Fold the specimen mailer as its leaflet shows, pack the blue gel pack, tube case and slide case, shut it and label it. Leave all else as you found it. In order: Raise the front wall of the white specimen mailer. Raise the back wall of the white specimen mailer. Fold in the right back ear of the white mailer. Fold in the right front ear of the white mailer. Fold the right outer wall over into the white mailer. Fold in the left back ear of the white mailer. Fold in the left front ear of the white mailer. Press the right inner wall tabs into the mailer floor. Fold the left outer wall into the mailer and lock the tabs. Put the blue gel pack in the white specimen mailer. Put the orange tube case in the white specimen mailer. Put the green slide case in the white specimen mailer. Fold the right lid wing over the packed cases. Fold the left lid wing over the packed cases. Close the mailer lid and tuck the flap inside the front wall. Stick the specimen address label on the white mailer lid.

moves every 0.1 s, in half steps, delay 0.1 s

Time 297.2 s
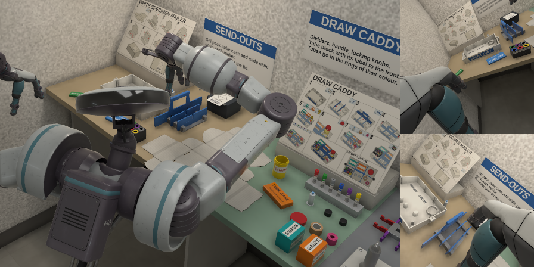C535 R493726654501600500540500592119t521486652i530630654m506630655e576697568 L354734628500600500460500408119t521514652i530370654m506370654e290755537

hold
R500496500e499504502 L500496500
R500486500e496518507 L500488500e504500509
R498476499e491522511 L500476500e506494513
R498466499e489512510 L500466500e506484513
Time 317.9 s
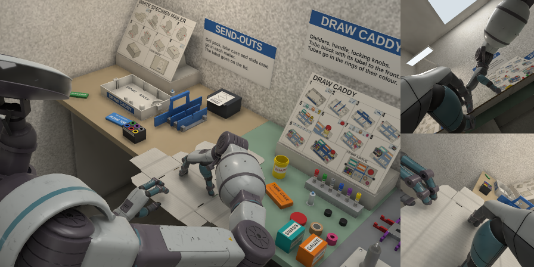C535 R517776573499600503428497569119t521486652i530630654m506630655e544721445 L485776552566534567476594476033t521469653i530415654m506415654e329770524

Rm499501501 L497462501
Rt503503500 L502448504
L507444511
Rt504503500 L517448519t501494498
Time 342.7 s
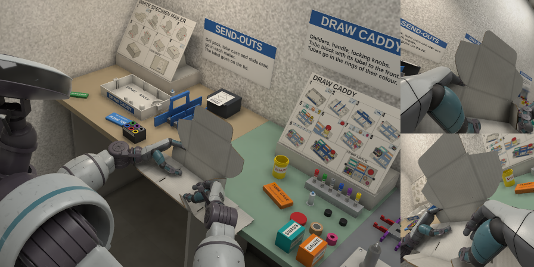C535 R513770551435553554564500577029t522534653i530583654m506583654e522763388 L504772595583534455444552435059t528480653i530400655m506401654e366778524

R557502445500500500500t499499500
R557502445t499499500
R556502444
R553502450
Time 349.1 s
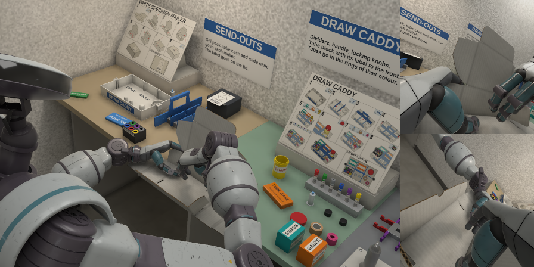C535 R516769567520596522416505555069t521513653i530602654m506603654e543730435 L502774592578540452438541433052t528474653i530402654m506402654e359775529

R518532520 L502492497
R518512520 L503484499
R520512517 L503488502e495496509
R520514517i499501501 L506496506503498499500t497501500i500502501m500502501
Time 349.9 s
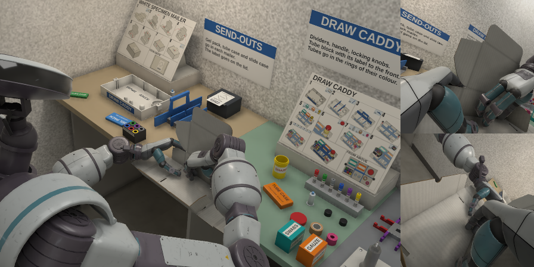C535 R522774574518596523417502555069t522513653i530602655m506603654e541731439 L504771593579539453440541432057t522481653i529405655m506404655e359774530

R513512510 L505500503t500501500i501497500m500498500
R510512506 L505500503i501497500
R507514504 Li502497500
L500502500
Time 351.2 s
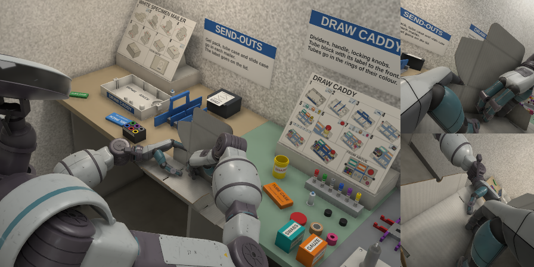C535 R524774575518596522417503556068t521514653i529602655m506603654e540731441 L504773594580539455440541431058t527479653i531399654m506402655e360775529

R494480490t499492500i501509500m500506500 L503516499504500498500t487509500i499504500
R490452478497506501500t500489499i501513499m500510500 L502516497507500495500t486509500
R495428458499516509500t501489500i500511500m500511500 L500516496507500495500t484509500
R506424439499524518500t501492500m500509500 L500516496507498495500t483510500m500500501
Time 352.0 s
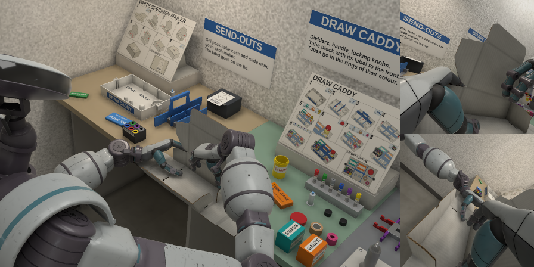C535 R526756557508598517432493573097t521499653i530617655m506617654e548728422 L504773594581538456442545432057t526479654i529402655m506402655e361776527

R565508413496534530500 Lt478513498
R565508413497534529500 Lt477514497i501502499
R559512411495536529500 Lt477514497
R545518415501536526500 Lt476515497i501501499
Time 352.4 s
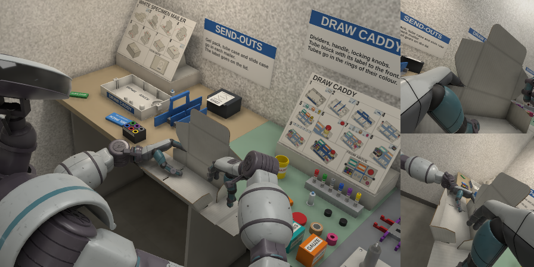C535 R537756538491598516456482588098t521499653i530617655m506617654e550730399 L504772594581537456442545432057t525480654i529403655m506402655e361776527

R523526425516536516500 Lt476515497
R501536436526536506500e468512361 Lt475515497i501500500
R484540444530536501500e468498368 L504520498507500500500t474516496
R477540452531532499500e464496384
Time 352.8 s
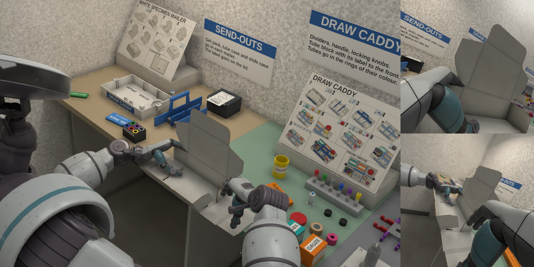C535 R542760522484595528484469594098t521499653i530617655m506617654e546732372 L504772594581537456442545432057t525480653i530402654m506402655e361776527

R478536459526528499500 L503522499t474517496
R480532467523524500500 Lt473517496
R481532473522522499500 Lt473517495
R483530474522520499500 Lt472517495
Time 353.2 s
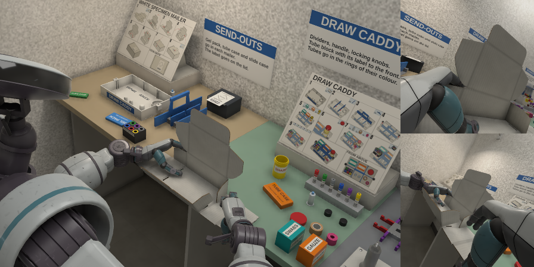C535 R538767513493587549504451587098t521499653i530617655m506617654e537733351 L504772594582537455442545431058t524480653i530402654m506402655e362776527

R483530474520520498500 Lt472517495i501500500
R482528476519520499500 Lt472517495
R484532477522524499500
R484538477524528498500 Lt472517495
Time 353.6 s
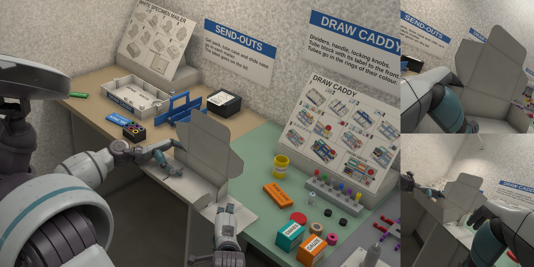C535 R534772508501578562516438577098t521499653i530617655m506617654e518748341 L505772594582537455443544431059t523481653i530402654m506402655e361776527

R482548476527530497500e316604490 L501524498i501499500
R484562479530530492500e313590507 Lt472516494
R489580487532530484500 Lt472515494
R498598499532526477500
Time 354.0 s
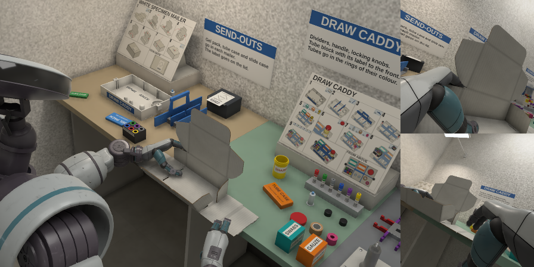C535 R531780503517564575528424558098t521499653i530617655m506617654e482768338 L505772594582537455443544431059t523481653i530402654m506402655e361776527

R505610515531522472500 Lt472513494
R515606530528520472500 Lt473512495
R529592542525518477500 Lt476512495
R546556559515510486500 Lt479513496
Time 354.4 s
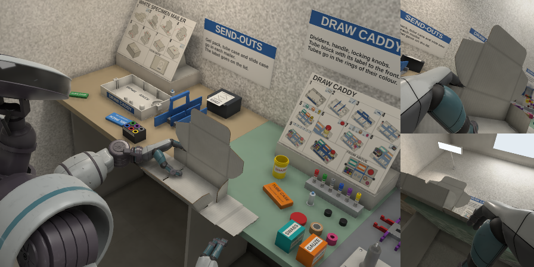C535 R533800504540539583520408534098t521499653i530617655m506617654e458781352 L505772594582536455443544431059t522481652i530401654m506402655e361776527

R561524570 Lt480514496
R548504549 Lt482515497
R519502518 Lt479513497i500501501
Lt480513497
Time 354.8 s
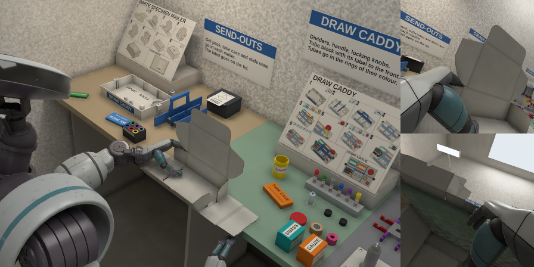C535 R544806516546530584514405526098t521499653i530617655m506617654e464785369 L505772594582536456443545431060t525482652i530401654m506402655e362776527

R500500500 Lt481512497m500499499
Lt484513497i500502500
Lt485513498
R500490500 Lt491513498
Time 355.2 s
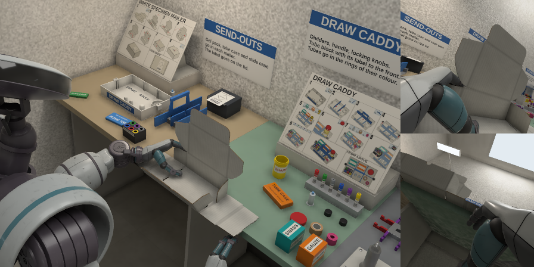C535 R544806516546531583515405527098t521499653i530617655m506617654e464785369 L505772594582537456443545432060t525481651i530401655m506401654e362776526

R499452497496500502500 Lt488512498
R499424495494498506500 Lt489511498i500502499
R499434495493494508500 Lt489511499m500501501
R499456495493492508500
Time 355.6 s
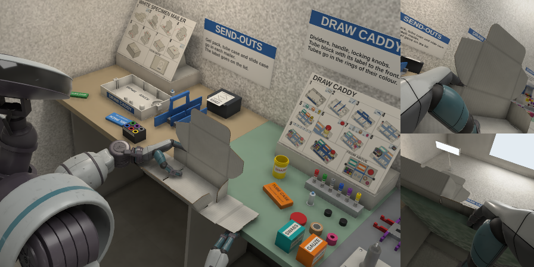C535 R544797516545534583517406529098t521499653i530617655m506617654e463785365 L505773594582537456443546432060t527482650i530401655m506401654e362776527

R501458498492492507500
R497448501490494508500
R493436505489494510500 Lt488510499
R485430510488492512500
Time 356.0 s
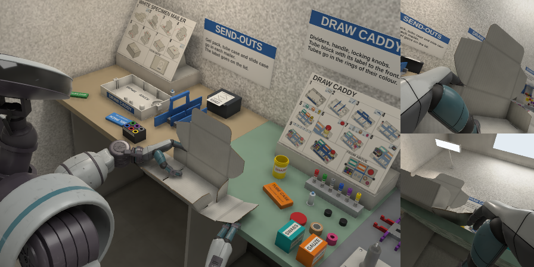C535 R543787515538542583521409536097t521499653i529617655m506617654e468782359 L505773594582538456442546432059t528482650i530402654m506402655e362776527

R480428514487492511500
R475432520487492511500
R471440525491492511500 Lt488509500i501502501
R468446530494494510500i501501499
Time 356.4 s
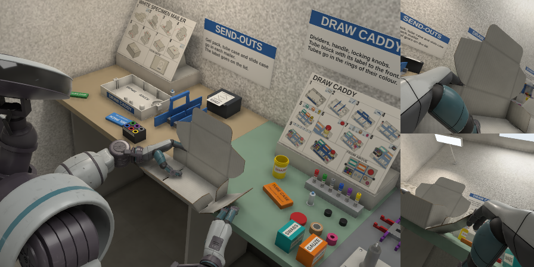C535 R538773517530552580526415546097t521499653i529616655m506617654e473780358 L505773594581538456442545432060t528482650i530401654m506402655e362776527

R463454536492496509500 Lt493508500
R456458539491498511500 Lt488508499
R454468543493498512500 Lt490508500i500502500
R453476544494500510500i501502500 Lt488507500
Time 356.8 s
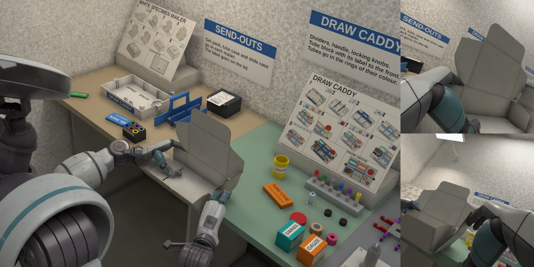C535 R530762524523559577531420552097t521499653i530616654m506617654e472783366 L505773594581538456442546432059t528481650i530401655m506402655e361776527

R452484546493502512500 Lt488506500
R450492545493502512500t500501500i500500501m500499500
R457498542496502511500e473512549 Lt488505500
R467504536498500508500t500502500i500496500m500497500e500504528
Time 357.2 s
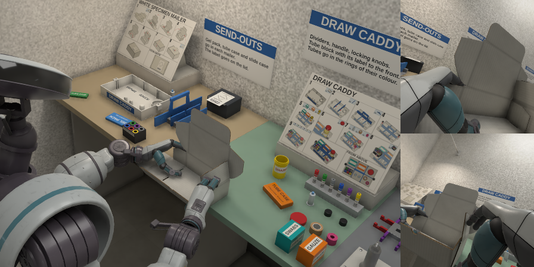C535 R519758533518564574538426555098t521499653i530618654m506617654e462788381 L504773594581538456442545432058t528481650i530402655m506402655e361776527

R484508528501494503500t500504500i501496500m500495500 Lt488504500
R495508520503488499500t500505500i501496500m500495500 Lt487505500i499503499
R502506513504488498500t500505500i501494500m500495500
R504504509504488498500t500505500m500495500 Lt487505500
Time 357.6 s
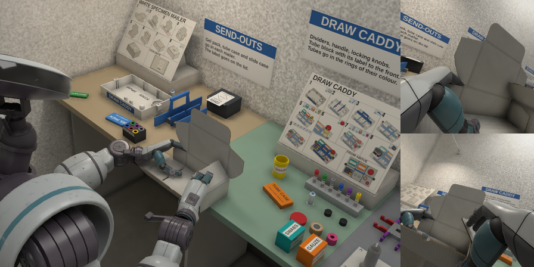C535 R515759539514565575539427556090t521503653i529614654m506612654e465788383 L504773594581538456442545432058t528480651i530402655m506402655e361776527

R504506509502488497500t500505500i501495500m500495500
R504504509505488496500t500499500i501494500m500495500 Lt487505501i500502500
R504504509505486496500i500494500m500495500
R504506509504486498500t500498500i500494500m500495500 Lt486505501
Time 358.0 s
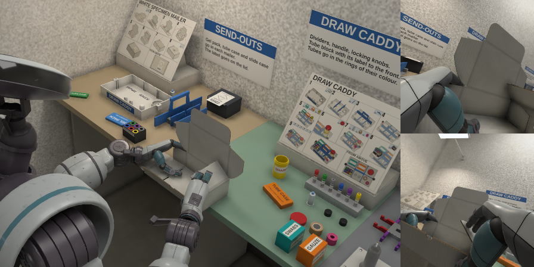C535 R515759540510562578532424556081t521507653i529609654m506607654e476785380 L504773594581538456442545432057t527480651i529402654m506402655e361776527

R506506510504486498500t500503500i500498500m500499500 Lt486506500i501502500
R506506510502486497500t500509501i501497501 Lt485506500
R506506510502486497500t500510500i501497500m500499500 Lt485507500
R506506510502484497500i501496500
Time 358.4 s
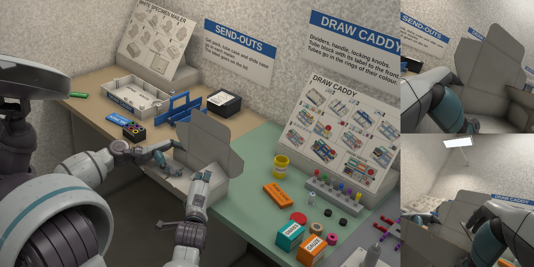C535 R515760542503560580525422557078t522506653i529606654m506603654e490780376 L504773594581538456442545432057t527479652i530402654m506402655e361776527

R505506512502484497500i500496500 Lt484508500
R504504509499486497500t499504500i500494500m500497500 Lt484509500i501501501
R503504506t499505500m500497500 Lt483509500
Rt499505500i500495500m500497500 Lt483510500
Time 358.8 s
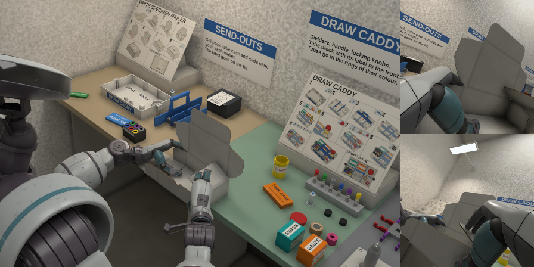C535 R516760543496559581517421558070t522512653i529603654m506602654e506771373 L504773594581538456442545432057t527479653i530402654m506402655e361776527

Rt499505500i500495500m500497500
Rt499505500 Lt482511499
Rt499506500i500495500m500497500 Lt482512499
Lt481512499
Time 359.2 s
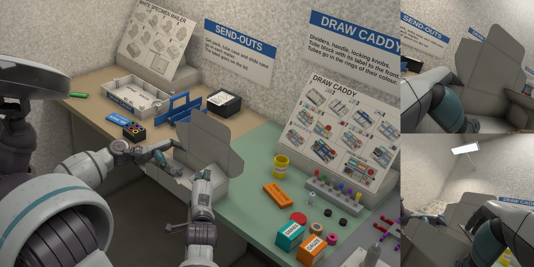C535 R516760543496559581516421559065t522514653i529600655m506598654e508770373 L504773594581538455442545432057t527479654i530401655m506402655e361776527

Rt499506500i500495500m500497500 Lt481513498i500502499
Lt480513498
R501504505499494497500i500495500m500497500 Lt480514498i500502499
R498508511492484493500t499506499m500497499 Lt480514498
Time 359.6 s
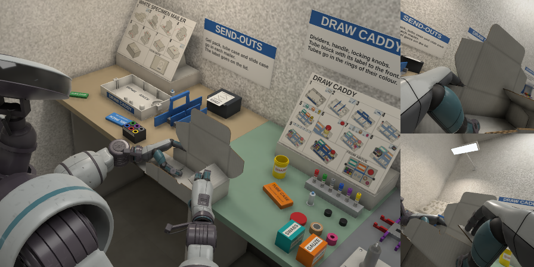C535 R516760543496559581516421559059t522517654i529597655m506596655e508770373 L504773594581538455442545432057t526480653i530402655m506402655e361776527

R498512515477482491500 Lt479515498
R500514516460486488500t499506499i501497499m500497499
R498512515451490488500t500505499 Lt479516497
R498510515450492490500t499503500i500498500m500498501 Lt478516497
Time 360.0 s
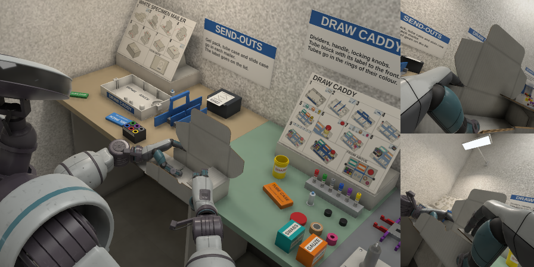C535 R515762545492571570505430571052t522521653i529593654m506594653e525758376 L504772594581537456442545432057t525480654i530402654m506402655e361776527

R498510511460494493500
R500506507479496497500 Lt478516497i501501501
Rm500498500 Lt477516497i501500501
hold
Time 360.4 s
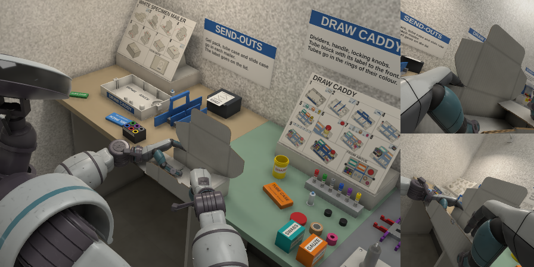C535 R514764546494587549499451587048t522524653i530591654m506593654e535750385 L504772594581537456442545432058t525481653i530402654m506402655e362776527

hold
Lt476517497
R502504501491502499500 Lt476517496
R503506502477502496500
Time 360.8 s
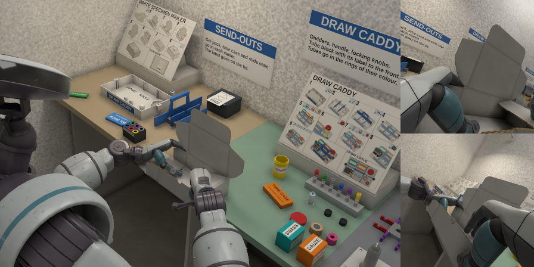C535 R514764545494587548499452588048t522524653i530591654m506593654e535749386 L504772594582537456442545432059t525481653i530402655m506402655e362776527

R502508504468504495500 Lt475517496i500501500
R501508503466504494500 Lt476516496i500501499
R501508498469498494500 Lt476515496
R508506493473490496500t500499500i500502500m500499500 Li501500499
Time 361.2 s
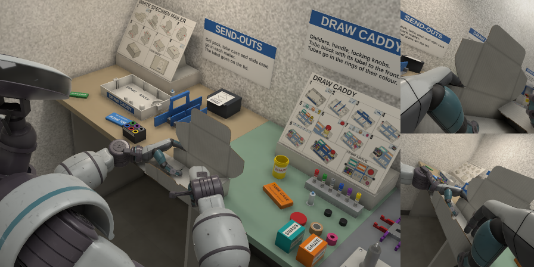C535 R514766544499596528499472596048t522524653i530591654m506593654e539747394 L505772594582537455442544431059t524482653i529402655m506402655e361776527

R514506492478480499500t500496500i500504500m500502500 Lt477514496
R517506494480472498500t500494500i500506500m500504500
R520508498483464497500 Lt477513496
R522510501485456498500 Lt478513497
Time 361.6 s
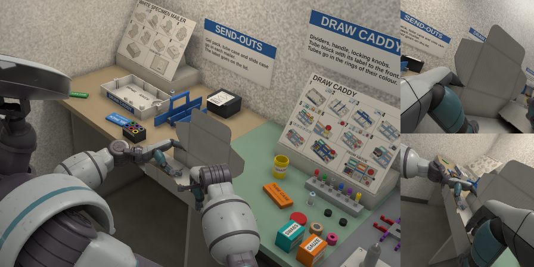C535 R517767542499599513482487598056t522520653i530596654m506597655e545739400 L505772594582537456442544431059t524481652i530402654m506402655e361776527

R524514507489454498500t500504500i500498500m500498500 Lt479512497i501500501
R522514510491454499500t500509500i500495500m500496500
R521516512490454497500 Lt479511497
R517516515491458495500 Lt480510496
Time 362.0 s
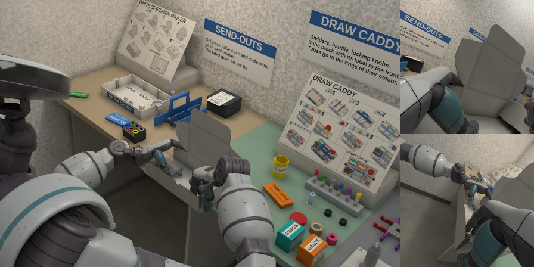C535 R521769542498600505450495587051t522524653i530594654m506597655e549732407 L504772594582537456442544431059t524481652i530401655m506402655e361776527

R513518514493464496500
R510520511494470499500t500503500i500497500m500496500 Lt480509497i501502500
R508522510497480501500
R507522511498492499500t500503500i500496500
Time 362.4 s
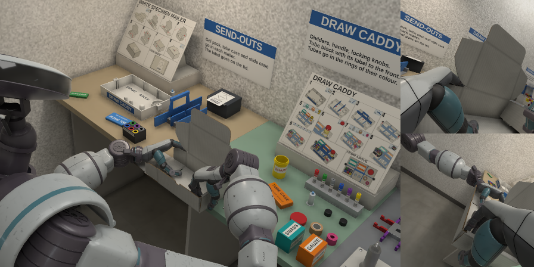C535 R523772544500600500430500571044t522528653i530592655m506594655e549730416 L505772594582537456443545431059t524481650i530401655m506402655e361776527

R506518510t500503499i500496499m500497499 Lt480509498i500502500
R506508506t500503499i500496499m500497499
R506504501500500500500i500496500 Lm500500499
R505500499i500497500m500498500 Lt481509498
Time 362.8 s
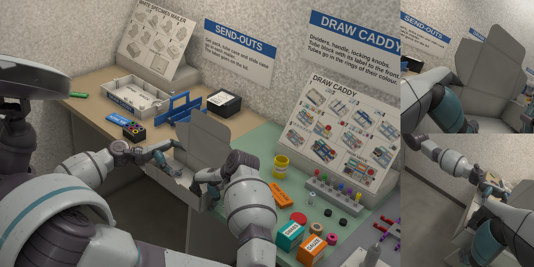C535 R524775545500600500428500570038t522532652i530589654m506591654e548730419 L505772594582537456443545431059t524481650i530401655m506402655e361776527

R506500497t500501500
R509498496i500496499 Lt481508498
R509498496t500502500m500498500
R508498498t500503500i500495499
